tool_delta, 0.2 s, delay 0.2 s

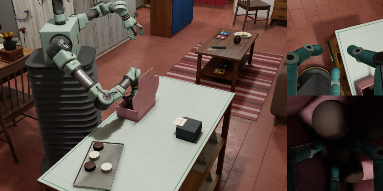R -33 1068 1665, 16 98 -9, -1 9 100, 51, tips 0 -34 146, 29 16 146, -29 16 146. L -58 763 2175, 45 88 15, 88 -41 -23, 50, tips 0 33 147, 29 -17 147, -29 -16 147. Base. Camera 1097, -1 50 86, 100 1 0

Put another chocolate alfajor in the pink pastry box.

R500500501500500500507t500496500i502501500m497502500 L500500500500500500501t500500500i500500500m500500500 B500500500
